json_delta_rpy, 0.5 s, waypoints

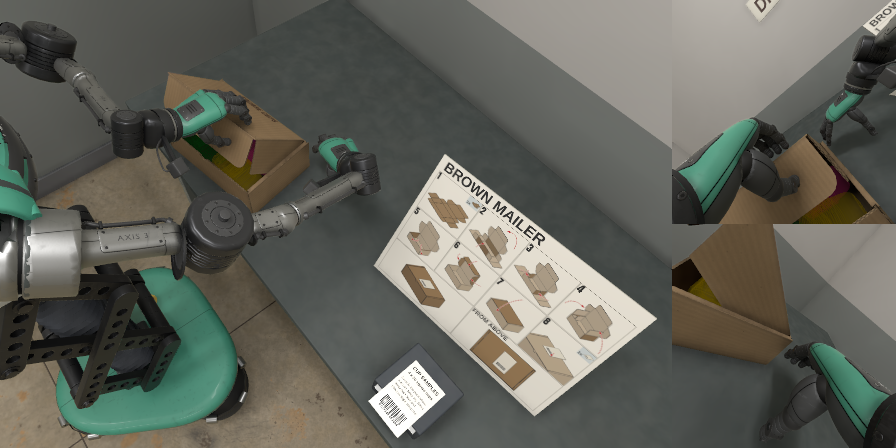R 593 -138 874, 5 20 -98, 24 95 21, 96, tips 15 -13 123, 22 107 124, 4 106 125, -13 107 121, -28 105 102. L 440 -34 1026, 48 5 -87, -87 -4 -48, 42, tips 16 -19 124, 21 -75 125, 4 -75 125, -12 -76 122, -27 -78 109. Base. Camera 198 -655 1794, 31 38 -87, 79 -61 2

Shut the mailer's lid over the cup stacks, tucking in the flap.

{"right": {"position": {"x": 1.7, "y": 21.4, "z": 0.3}, "rotation": {"roll": -0.1, "pitch": 0.3, "yaw": 3.4}, "thumb": {"thumb_x": 0.0, "thumb_y": 0.1, "thumb_z": 0.0}, "index": {"index_x": -0.5, "index_y": -0.9, "index_z": 0.4}, "middle": {"middle_x": 0.0, "middle_y": 0.2, "middle_z": 0.0}, "ring": {"ring_x": 0.1, "ring_y": -0.6, "ring_z": 0.0}, "little": {"little_x": 0.1, "little_y": 0.4, "little_z": 0.5}}, "left": {"position": {"x": -1.8, "y": 1.3, "z": -4.0}, "rotation": {"roll": -0.2, "pitch": -1.7, "yaw": 4.3}, "thumb": {"thumb_x": 0.1, "thumb_y": 0.1, "thumb_z": 0.1}, "index": {"index_x": 0.0, "index_y": -0.2, "index_z": 0.0}, "middle": {"middle_x": 0.0, "middle_y": -0.1, "middle_z": 0.0}, "ring": {"ring_x": 0.0, "ring_y": 0.0, "ring_z": 0.2}, "little": {"little_x": 0.0, "little_y": -0.2, "little_z": 0.0}}, "base": {"forward": -0.1, "left": 0.0, "turn_left": 0.0}}
